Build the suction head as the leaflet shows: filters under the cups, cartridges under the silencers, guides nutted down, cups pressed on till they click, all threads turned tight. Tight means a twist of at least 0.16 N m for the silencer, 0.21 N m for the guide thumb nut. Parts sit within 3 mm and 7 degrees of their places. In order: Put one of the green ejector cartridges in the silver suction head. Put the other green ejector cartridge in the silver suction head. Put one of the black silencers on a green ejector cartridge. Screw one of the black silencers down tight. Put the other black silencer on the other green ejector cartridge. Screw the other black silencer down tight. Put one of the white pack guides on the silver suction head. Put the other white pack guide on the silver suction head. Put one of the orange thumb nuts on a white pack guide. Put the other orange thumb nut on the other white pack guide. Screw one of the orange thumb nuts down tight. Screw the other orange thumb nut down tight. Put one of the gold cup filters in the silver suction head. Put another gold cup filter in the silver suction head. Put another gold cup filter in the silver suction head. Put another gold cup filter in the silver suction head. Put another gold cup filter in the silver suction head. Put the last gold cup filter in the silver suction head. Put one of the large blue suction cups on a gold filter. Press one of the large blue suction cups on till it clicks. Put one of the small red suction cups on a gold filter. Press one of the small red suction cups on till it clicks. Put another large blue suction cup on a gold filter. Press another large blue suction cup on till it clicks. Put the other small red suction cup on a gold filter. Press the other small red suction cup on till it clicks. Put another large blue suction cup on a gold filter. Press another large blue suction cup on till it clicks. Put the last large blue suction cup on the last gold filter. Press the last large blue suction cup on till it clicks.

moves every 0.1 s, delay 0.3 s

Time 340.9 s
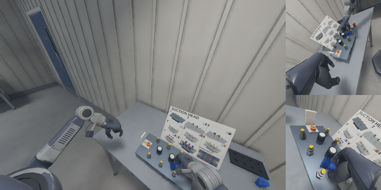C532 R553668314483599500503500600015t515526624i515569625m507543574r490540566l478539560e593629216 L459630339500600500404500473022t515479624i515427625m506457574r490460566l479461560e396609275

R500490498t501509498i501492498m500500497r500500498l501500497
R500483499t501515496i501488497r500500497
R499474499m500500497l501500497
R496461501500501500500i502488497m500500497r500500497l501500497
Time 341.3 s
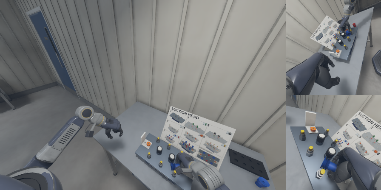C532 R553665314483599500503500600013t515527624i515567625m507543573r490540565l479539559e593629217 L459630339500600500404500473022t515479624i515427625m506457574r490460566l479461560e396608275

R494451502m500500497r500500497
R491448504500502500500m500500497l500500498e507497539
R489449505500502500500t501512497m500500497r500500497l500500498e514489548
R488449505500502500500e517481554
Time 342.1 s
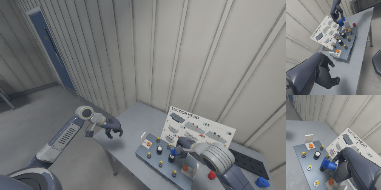C532 R546625317483598501507500600010t515530623i516565625m507544566r491540558l479539553e600622247 L459630339500600500404500473022t515479624i515427625m506457574r490460566l479461560e396608275

R530477490500502500500e514491493
R544495485500502500500e513507468
R549509483500502500500r500502499l500501499e507518452
R550515482500502501500e500521448
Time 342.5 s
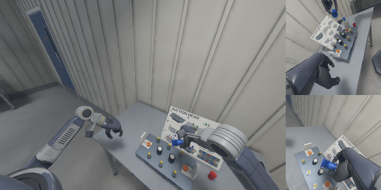C532 R551609316483598502510500600009t515530624i516564625m507544563r490541557l478541551e605612257 L459631339500600500404500473022t515479624i515427625m506457574r490460566l479461560e396609274

R549515483e494520451
R548515484500502500500e489517456
R548515483e487514462
R548515483500501499500e487511467
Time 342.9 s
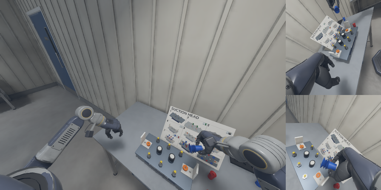C532 R572614310482598502512500599009t515530624i516564625m507545563r490543556l478542550e605620236 L458630339500600500404500473022t515479624i515427625m506457574r490460566l479461560e396608275

R549515483e489508473
R549515483e491505478
R548516483e493503482
R547518483e494501485
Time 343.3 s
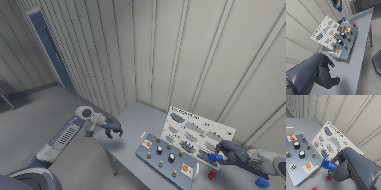C532 R594621303482598503514500599009t515531624i516564625m507545563r490543556l478542550e599625221 L459630339500600500404500473022t515479624i515427625m506457574r490460566l479461560e396608275

R545521483e494502488
R538530485e490505491
R531539487e485508493
R521545490e479511496
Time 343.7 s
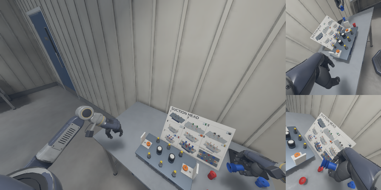C532 R614629296482598503514500599009t515531624i516564625m507545563r490543556l478542550e596627214 L459630339500600500404500473022t515479624i515427625m506457574r490460566l479461560e396608275

R514549492e473515503
R510551493e471516509
R509551493e473514513
R509551493
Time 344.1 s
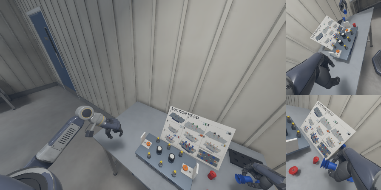C532 R625649292482598503514500599009t515531624i516564625m507545563r490543556l478542550e587631213 L459630339500600500404500473022t515479624i515427625m506457574r490460566l479461560e396608275

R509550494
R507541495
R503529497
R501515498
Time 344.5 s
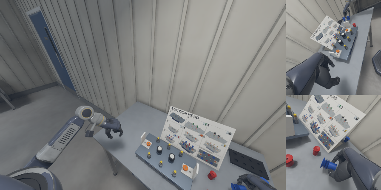C532 R629672289482598502514500599009t515531624i516564625m507545563r490543556l478542550e578636216 L459630339500600500404500473022t515479624i515427625m506457574r490460566l479461560e396608275

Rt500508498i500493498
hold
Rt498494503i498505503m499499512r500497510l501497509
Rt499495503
